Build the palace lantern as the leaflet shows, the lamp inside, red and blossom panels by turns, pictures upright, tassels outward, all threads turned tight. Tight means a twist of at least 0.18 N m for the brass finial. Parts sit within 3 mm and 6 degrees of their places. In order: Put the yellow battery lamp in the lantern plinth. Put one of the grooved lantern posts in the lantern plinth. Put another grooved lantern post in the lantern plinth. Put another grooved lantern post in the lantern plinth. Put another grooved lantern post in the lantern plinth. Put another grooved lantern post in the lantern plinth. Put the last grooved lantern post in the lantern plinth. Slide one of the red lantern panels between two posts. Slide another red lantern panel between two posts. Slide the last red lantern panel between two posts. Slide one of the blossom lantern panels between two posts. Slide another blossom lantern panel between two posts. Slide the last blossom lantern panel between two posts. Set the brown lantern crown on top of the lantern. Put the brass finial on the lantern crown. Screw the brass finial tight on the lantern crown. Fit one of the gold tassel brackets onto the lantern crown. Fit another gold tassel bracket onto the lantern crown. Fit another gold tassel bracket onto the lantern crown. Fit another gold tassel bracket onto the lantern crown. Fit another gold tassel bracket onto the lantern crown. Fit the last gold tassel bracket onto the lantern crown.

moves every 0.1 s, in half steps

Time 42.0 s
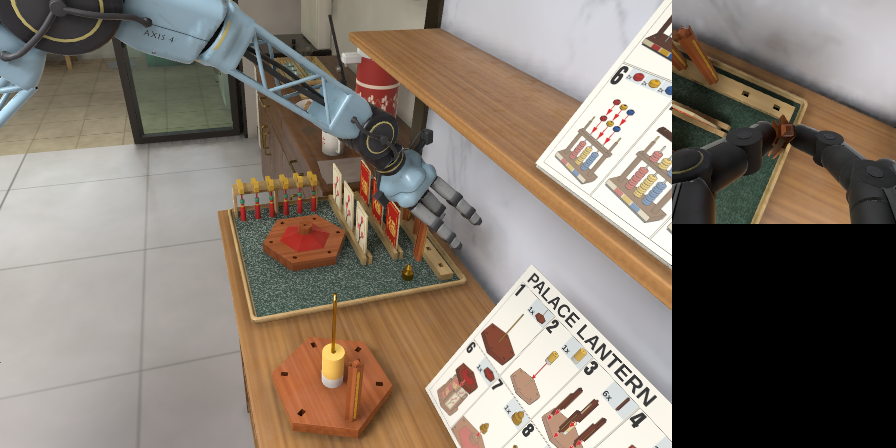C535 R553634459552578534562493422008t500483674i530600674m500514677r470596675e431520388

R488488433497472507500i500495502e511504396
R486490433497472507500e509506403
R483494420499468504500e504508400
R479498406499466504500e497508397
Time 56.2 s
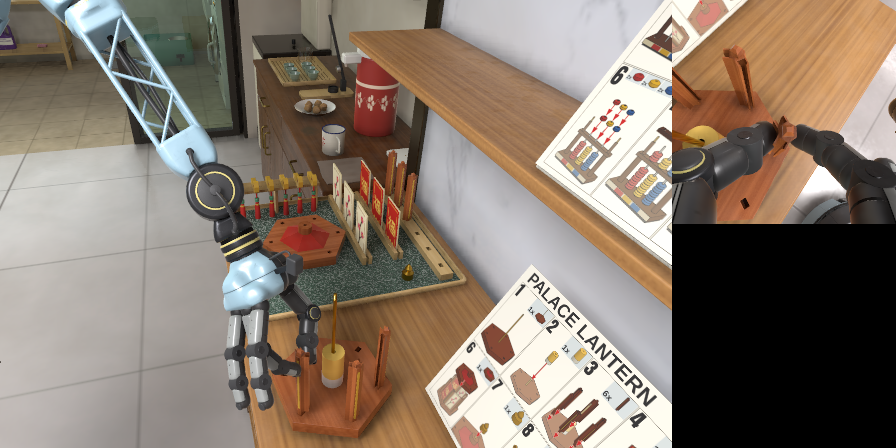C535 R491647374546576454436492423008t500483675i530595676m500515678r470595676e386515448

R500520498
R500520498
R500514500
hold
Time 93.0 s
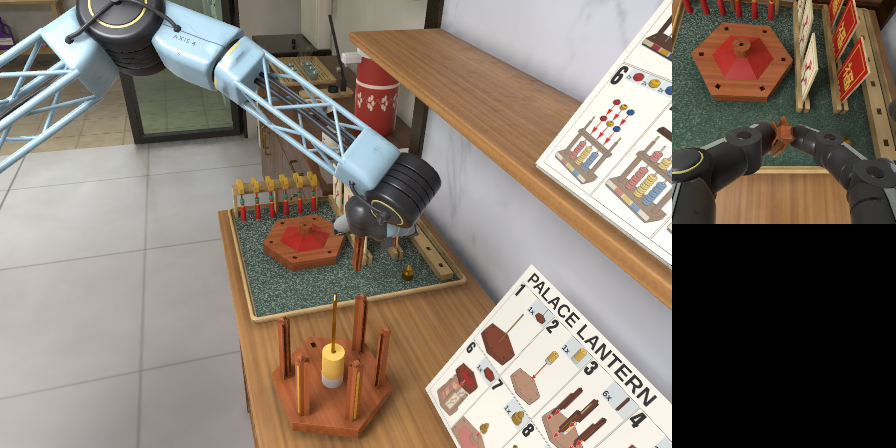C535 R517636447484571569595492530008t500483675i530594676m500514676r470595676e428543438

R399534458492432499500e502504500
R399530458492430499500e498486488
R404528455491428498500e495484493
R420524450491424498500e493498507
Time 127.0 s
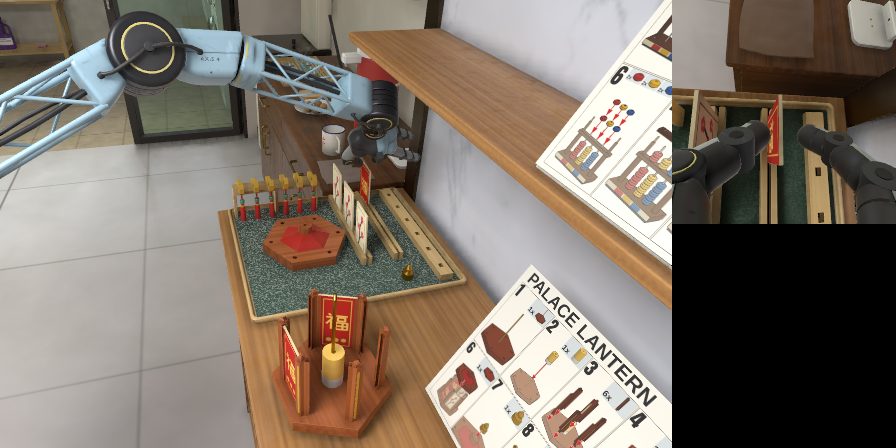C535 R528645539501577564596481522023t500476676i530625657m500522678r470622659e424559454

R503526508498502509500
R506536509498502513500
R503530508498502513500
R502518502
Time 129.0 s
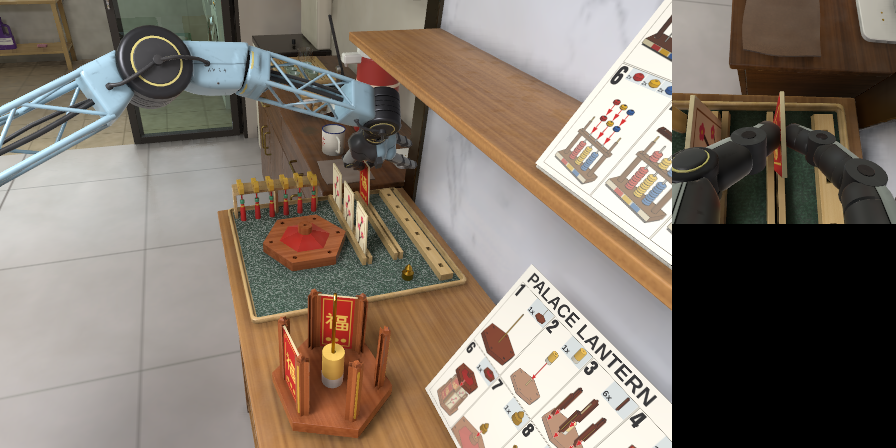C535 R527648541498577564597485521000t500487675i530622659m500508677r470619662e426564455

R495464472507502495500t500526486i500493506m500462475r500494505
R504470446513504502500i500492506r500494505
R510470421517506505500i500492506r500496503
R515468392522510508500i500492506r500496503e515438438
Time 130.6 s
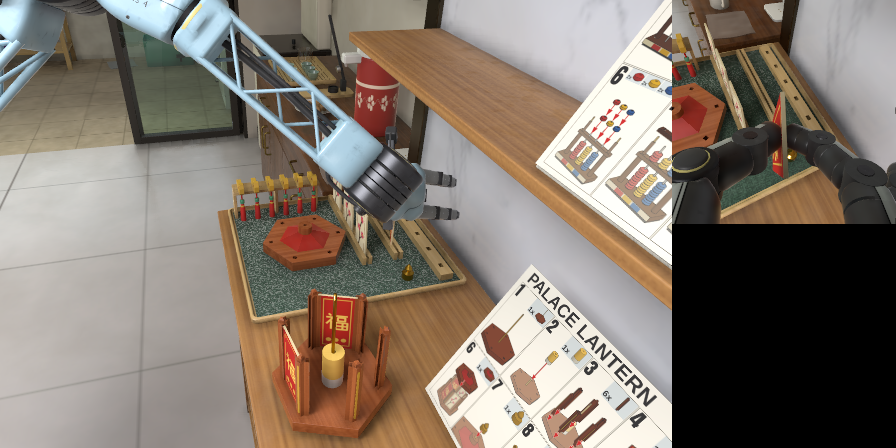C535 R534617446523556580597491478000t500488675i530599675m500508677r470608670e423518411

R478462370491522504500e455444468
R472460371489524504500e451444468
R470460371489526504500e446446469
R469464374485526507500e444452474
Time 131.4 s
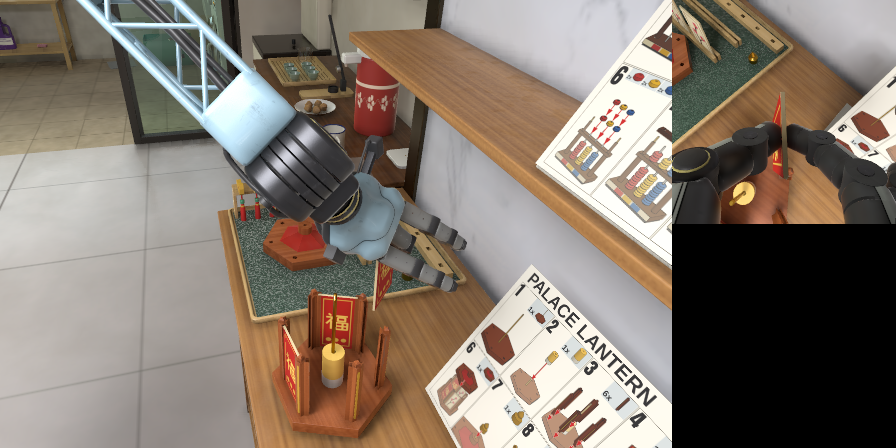C535 R522606392543574552582492444000t500488675i530599675m500508677r470608670e403498400

R480502412475522517500
R489516441480516514500
R494520467485510509500
R499516486491504506500
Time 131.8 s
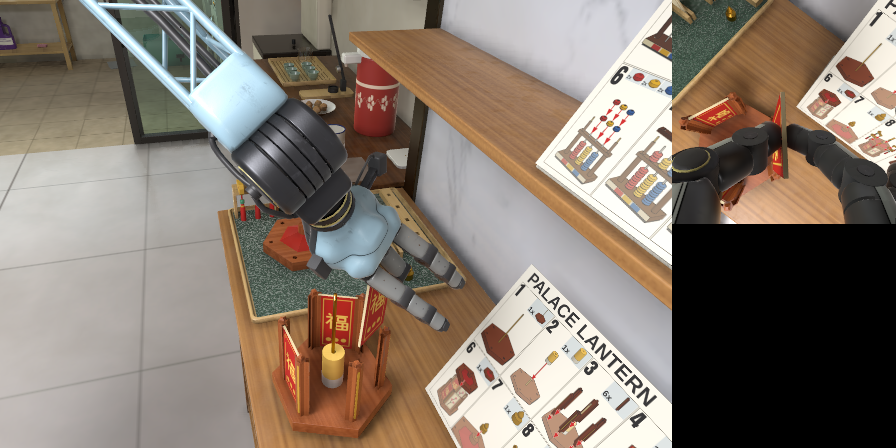C535 R520609380541583538577491437000t500488675i530599675m500508677r470608670e401497402

R500506498496502503500
hold
hold
R503502495500502498500
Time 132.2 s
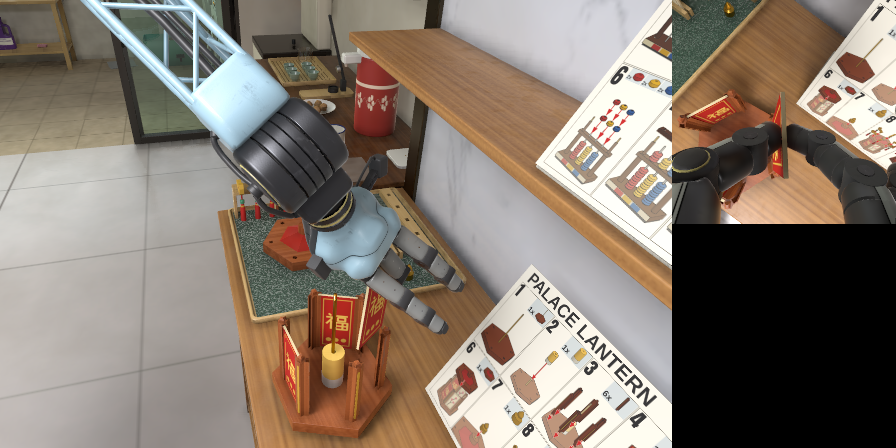C535 R520609380541583537577491436000t500488675i530599675m500508677r470608670e401498402

R505504493499502496500
R503506493
R500508498
R498514500
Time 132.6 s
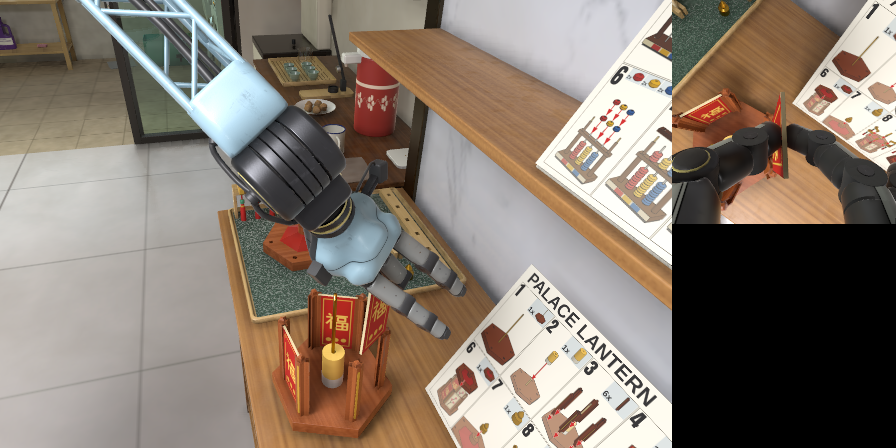C535 R520611379542583537576490436000t500488675i530599675m500508677r470608670e402498402

R500518500
R500516500
R500512500
R500508500
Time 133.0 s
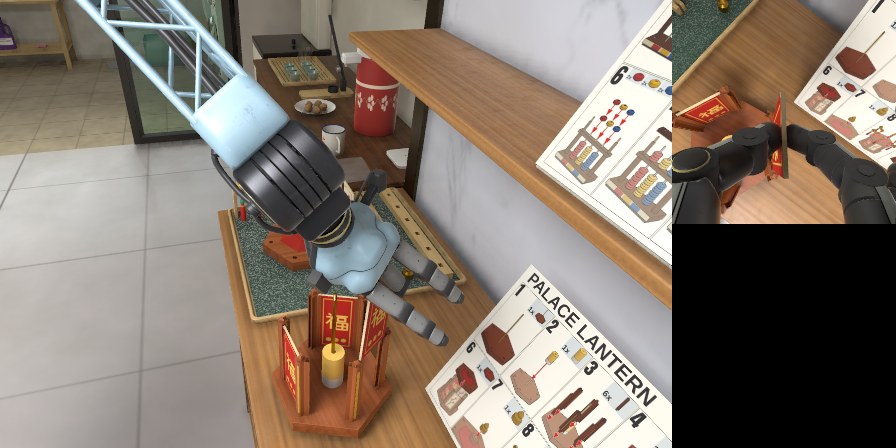C535 R520614379542583537576490436000t500488675i530599675m500508677r470608670e403499402

R502506502
R500508500502500498500
R495512495505500495500
R492518489509500494500
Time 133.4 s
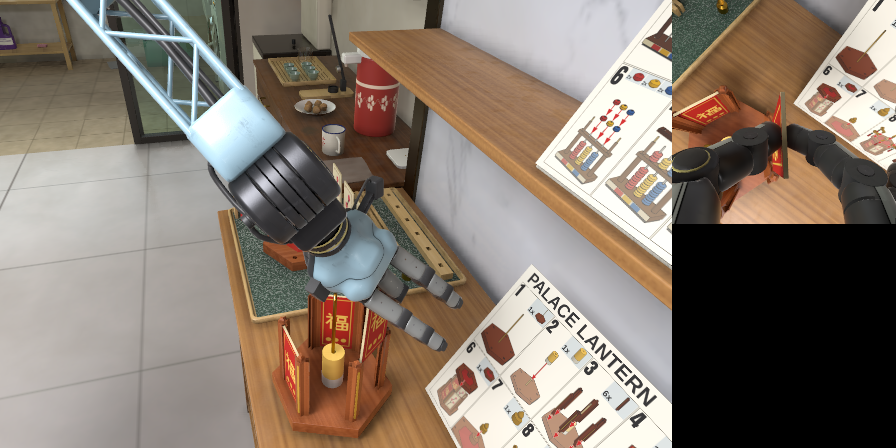C535 R520616379544581539576490435000t500488675i530599675m500508677r470608670e404499401

R492520489509500494500
R494514491507500495500
hold
hold
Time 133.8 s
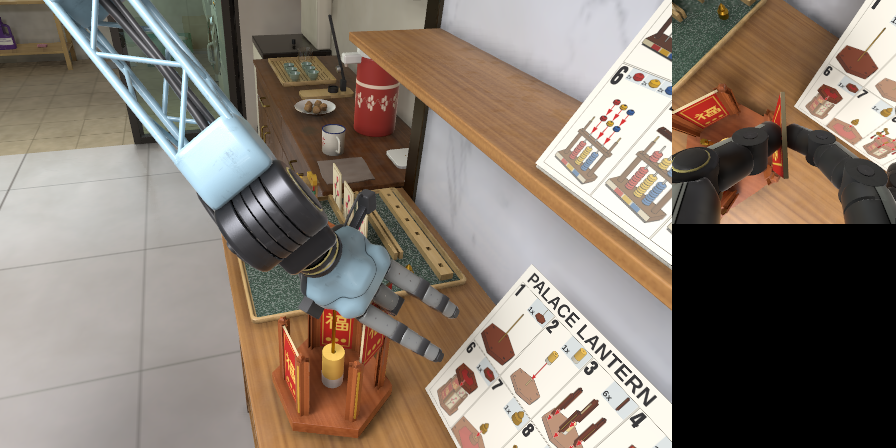C535 R519618377546578542575490435000t500488675i530599675m500508677r470608670e405499398

hold
R498518498
R497538496502500498500
R500558498e533524504
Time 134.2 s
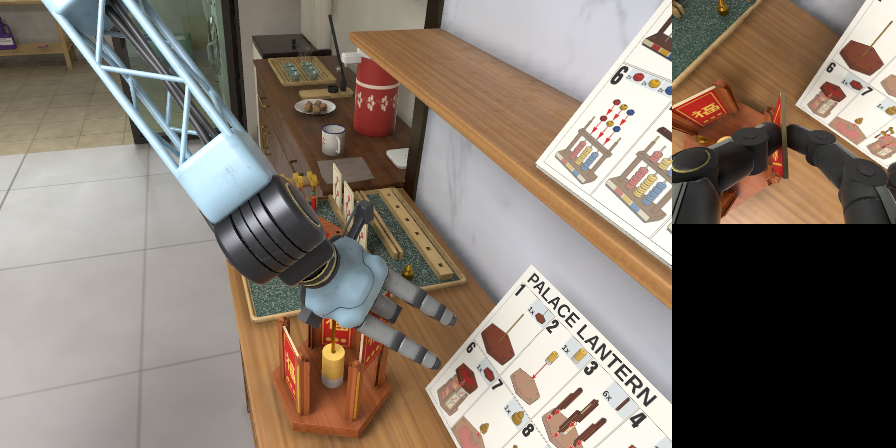C535 R519624377547577543575490435000t500488675i530599675m500508677r470608670e407501398

R500568498e542532507
R500576500e546536506
R500578498
R500570498
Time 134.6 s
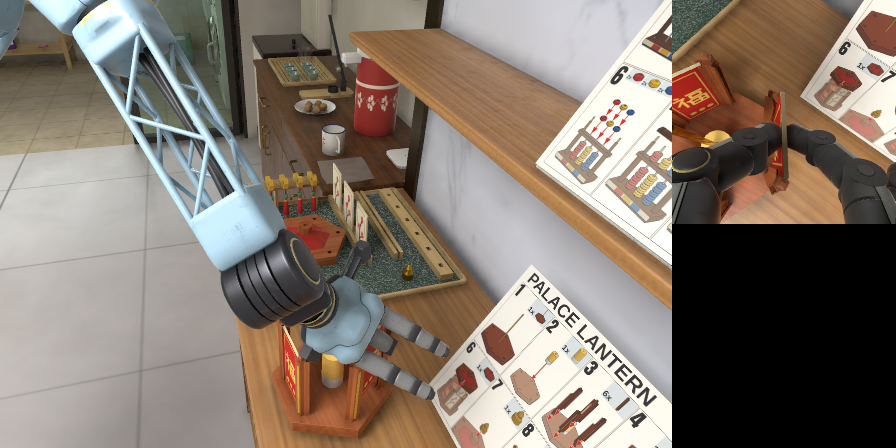C535 R519639377547577543576490435000t500488675i530599675m500508677r470608670e417508399

R500558500
R500542500
R498528500
R498514498
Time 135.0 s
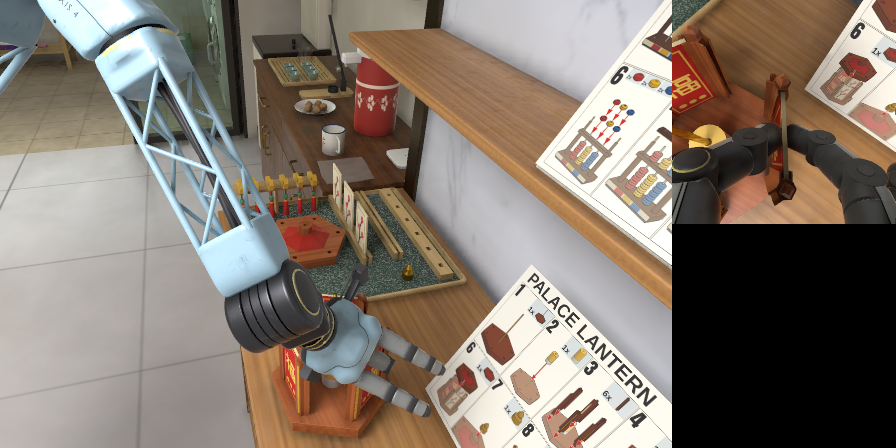C535 R519647377547577543575490435000t500488674i530599675m500508677r470608670e422513399

hold
R500504500
hold
Rt500518491i500499500m500470483
R500502500t500506497m500489495
R500500500t500499500i500501500m500499500
R500498500i500501500m500501500
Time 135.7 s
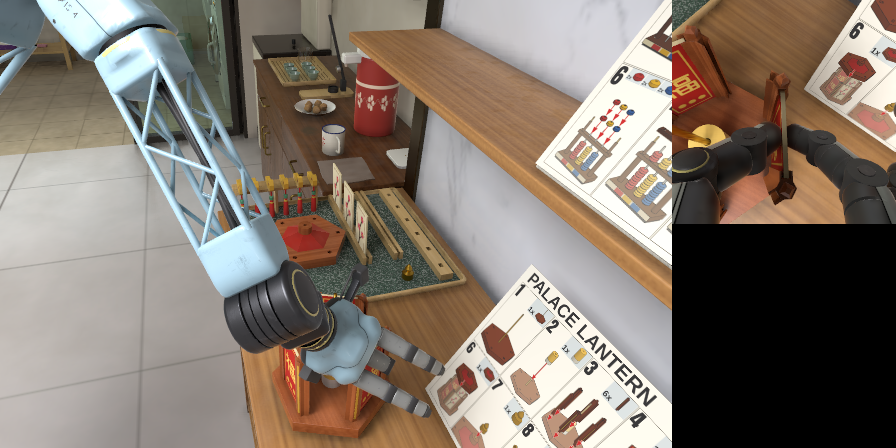C535 R519647377547577543575490435000t500486675i530599675m500509678r470608670e422513398

hold
Rt500499500m500500499
Rt500497499m500502499
R498496500t500492500i500508495m500508500r500506496
R498490500t500489500i500514491m500512500r500509493
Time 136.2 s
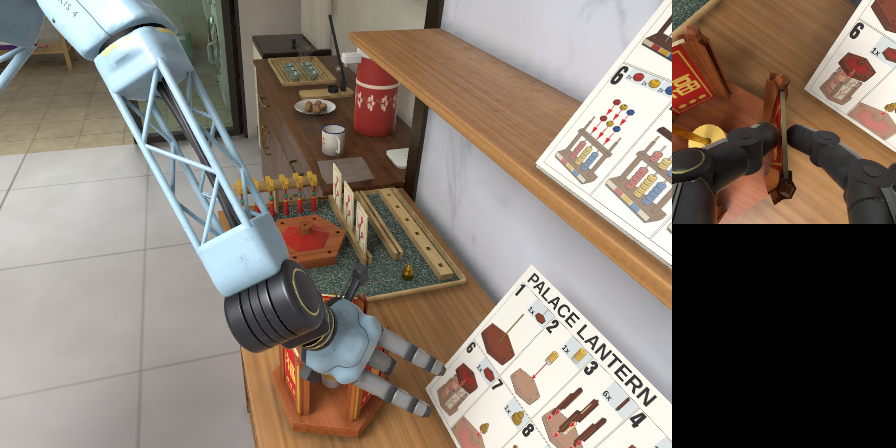C535 R519647377547577543575490435007t500483674i530601674m500513677r470609670e422512399

R500474500t500492501i500519487m500509501
R502456502t500496501i500515489r500508493e478480504
R509434502500496500500t500500501i500511491r500509492e470474503
R518422509500492500500r500508494e468474502
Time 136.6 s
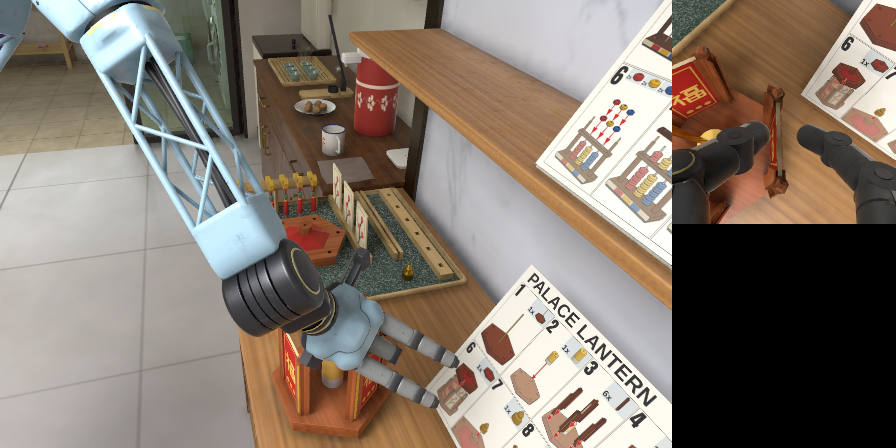C535 R520638377547577543576490436023t500475675i530620660m500522678r470619661e418508399

R530422521498484498500i500504497e476484502
R535434538496476499500
R531454559495472497500
R520472576495470497500
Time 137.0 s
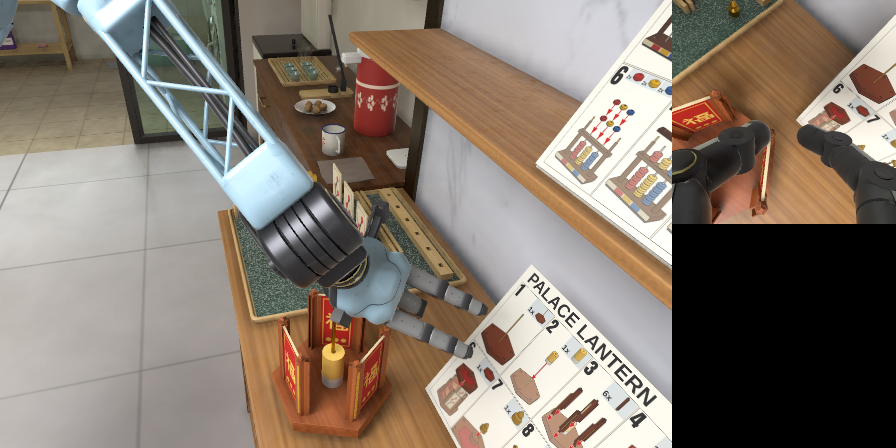C535 R526625385541578548585487448022t500476676i530625657m500522678r470624657e414506400

R508488600497472496500
R502500620499472496500
R497508629501474496500e497508539
R496510631502474498500e500512543
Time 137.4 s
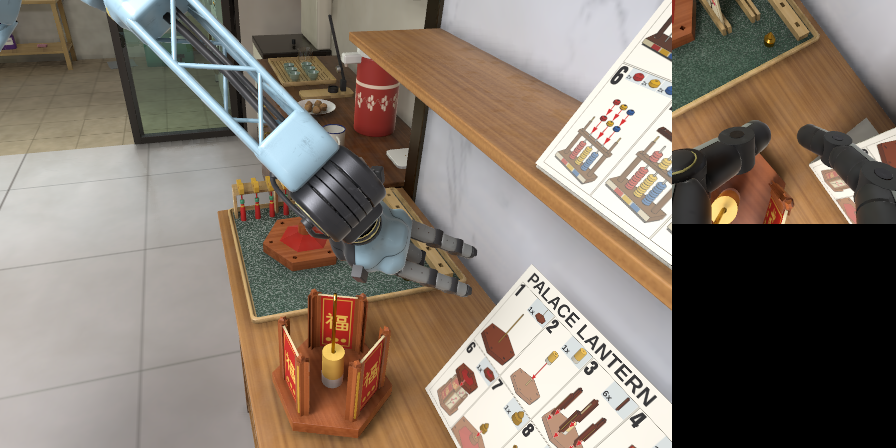C535 R526624408533578554593484466022t500476676i530624657m500522678r470624657e413507406

R496514631502476498500e501516540
R496516631502476498500e503518540
R495518629502476498500e505522540
R494520631502474498500e510526541
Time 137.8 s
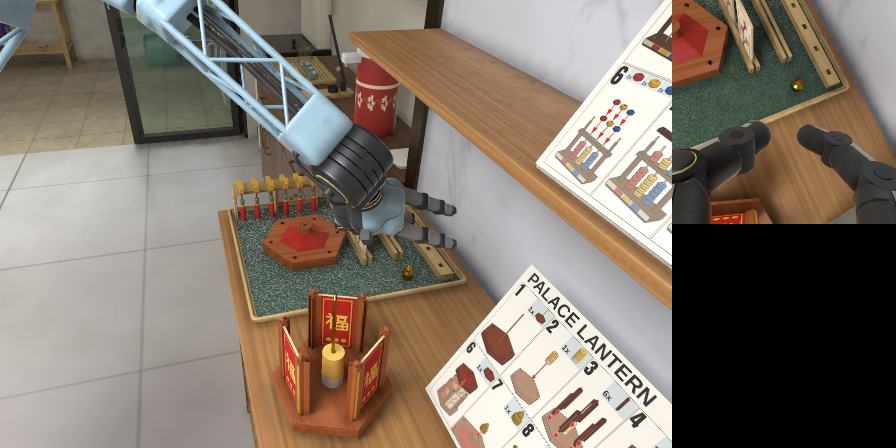C535 R525627436523577559597483484022t500476676i530624657m500522678r470624657e414511415

R495526629502474498500e514532542
R497528631502472498500e518538543
R497534627502472498500e522546545
R496538625502470498500
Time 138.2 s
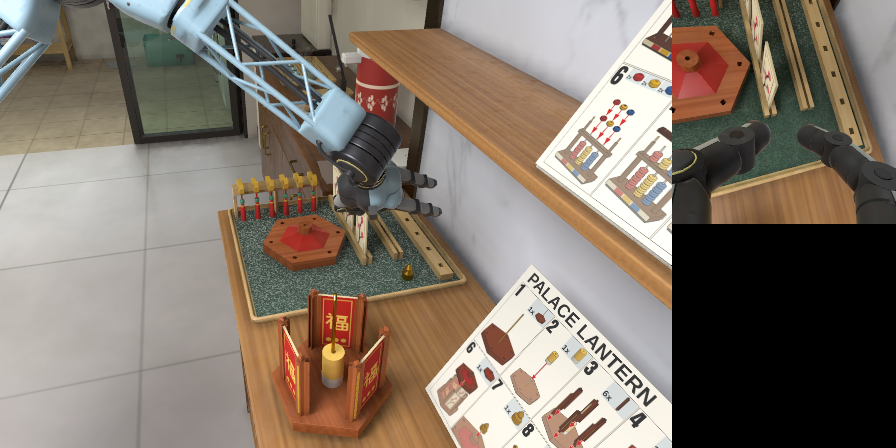C535 R524632460513577563598482501022t500476676i530624657m500522678r470624657e417519424

R498542612500472498500
R497544596500476498500
R498544567502484498500
R499538539502492498500
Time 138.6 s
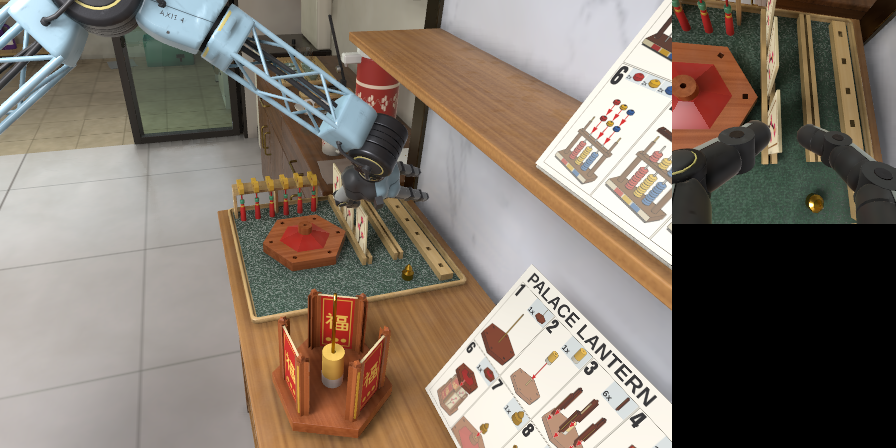C535 R523642484501577564596481521022t500476676i530624657m500522678r470624657e423530432

R501524514
hold
hold
hold
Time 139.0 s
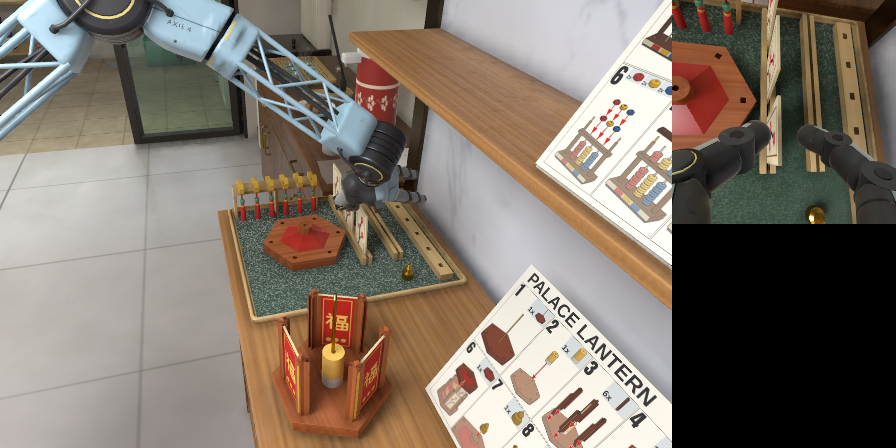C535 R523645485501577564596481522022t500476676i530624657m500522678r470624657e424532433

R502512502494502503500
R503526508489502506500e501524528
R502534512485502507500
R500530512485502507500
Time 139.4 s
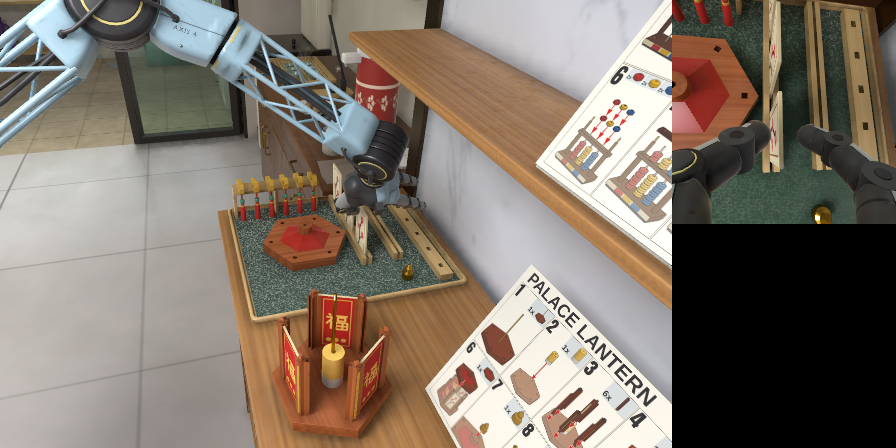C535 R524650487499581559597485522022t500476676i530624657m500522678r470624657e424536437

R499516504
R500504502496500501500
R500500498
hold
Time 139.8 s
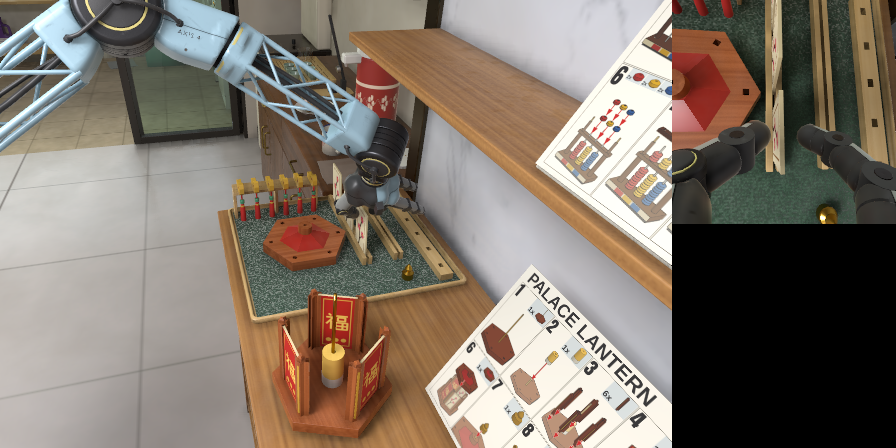C535 R524652487498583555597488522022t500476676i530624657m500522678r470624657e424538439

Rt500502500m500498500
R500504502t500505500m500495500
R498506502m500495500
R498506502t500505500m500495500
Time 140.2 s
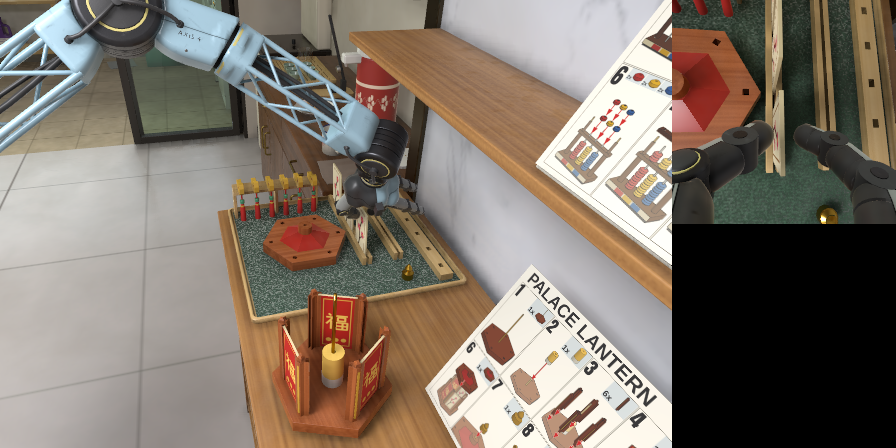C535 R523653487498583555597488522015t500480676i530624657m500518678r470624657e424538439

Rt500505500m500495500
Rt500505500m500495500
Rt500505500m500495500
Rt500505500m500495500
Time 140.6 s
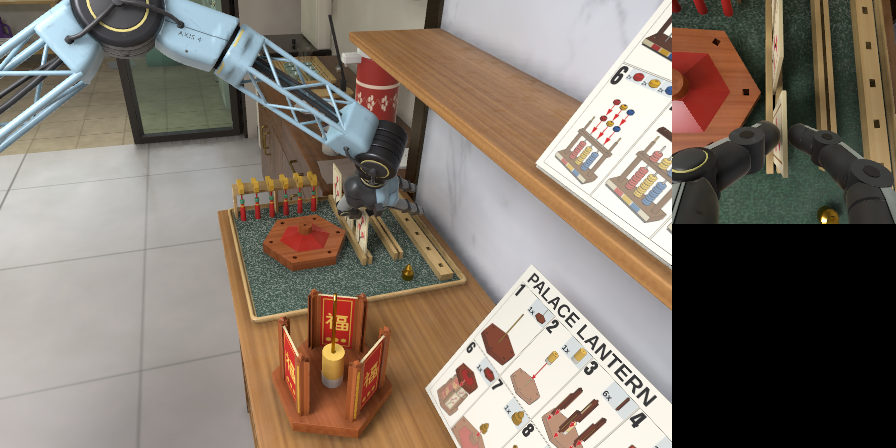C535 R523653488498583555597488522004t500485676i530624657m500512678r470624657e424539439

Rt500505500m500495500
Rt500504498m500493497
R500498498t500513493i500497503m500477488r500496503
R493482497501500496500t500523487i500493506m500464477r500493506
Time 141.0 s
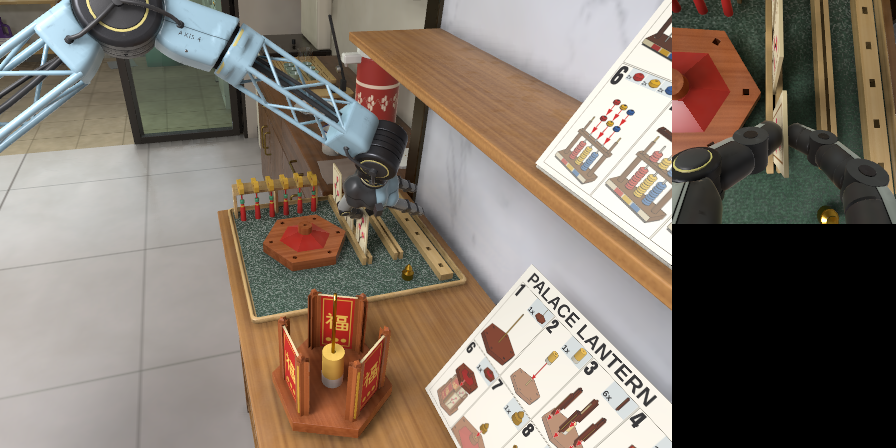C535 R523653487498583555597488522000t500488675i530624658m500510678r470623658e424538439

R489464496502500491500t500526485i500491508m500461474r500492506
R485452486502502491500t500525486i500492506m500461475r500492506
R489450472503504493500i500491506r500492506
R494444446502506498500i500494504r500492505e473452474
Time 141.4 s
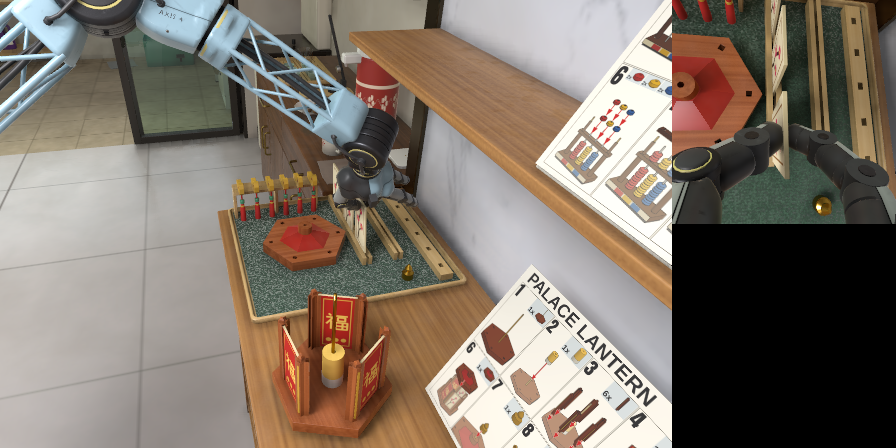C535 R521645485503582557596482520000t500489675i530610669m500509677r470613666e419529436

R496434423500506500500i500499501r500492505e476452468
R497426405500506502500r500492505e480450457
R501422392499506504500i500503498r500492505e485452450
R503426384499502506500r500492505e493462448
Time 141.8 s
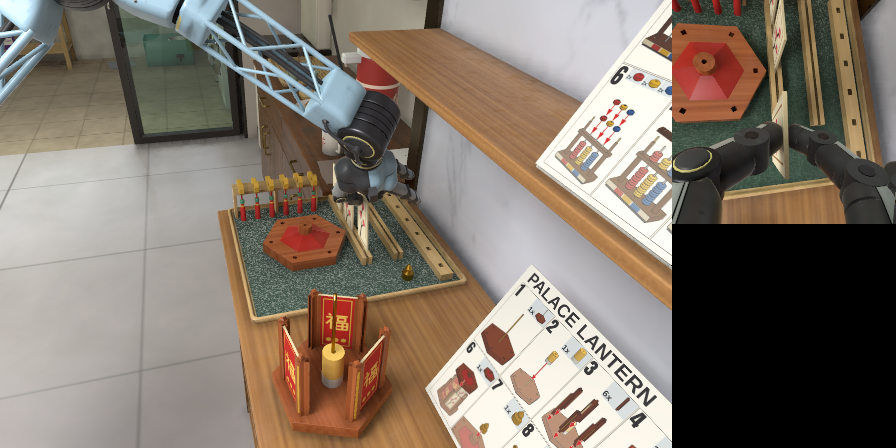C535 R521632469506582557597482516000t500489675i530607671m500509677r470605671e414519428

R508432379497498505500
R509442374495492505500
R510446368495488505500
R508450368495484505500e525498449
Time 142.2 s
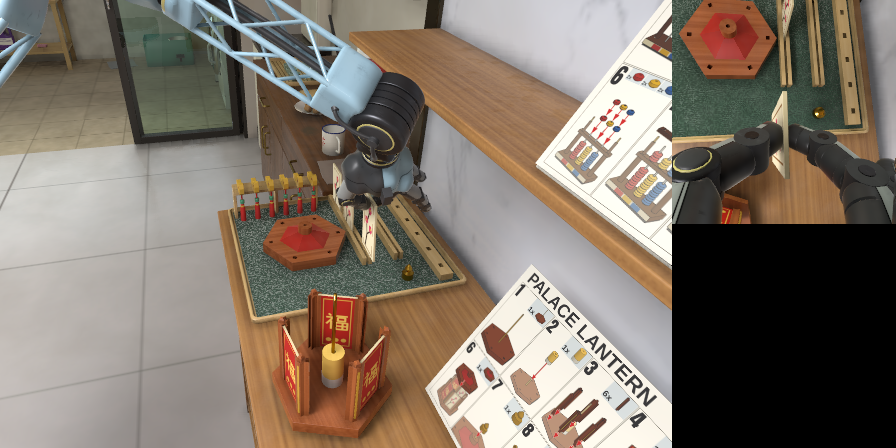C535 R522617440502583555597485520000t500489675i530606672m500509677r470598676e416514416

R506454367492482503500e528502452
R504458369492482503500e528504452
R503464369492482503500
R499474382492486503500
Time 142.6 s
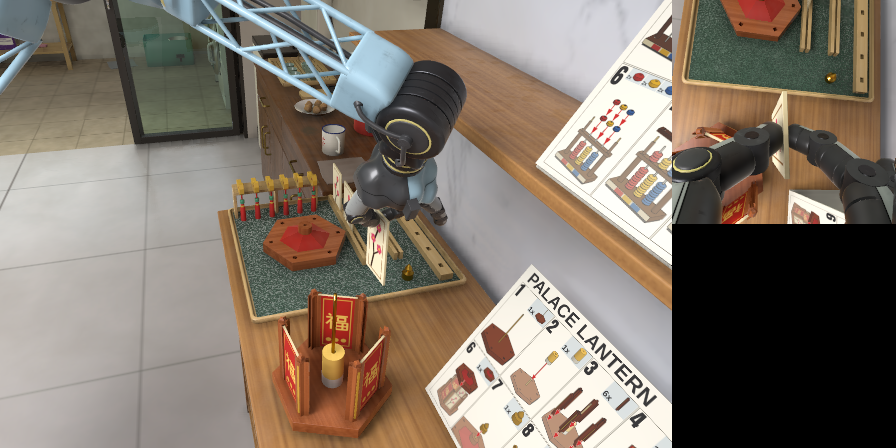C535 R523608413494586551594488532000t500489675i530605672m500509677r470598676e421513406

R496484403492492503500
R496502436
R497516462496500501500
R497518484
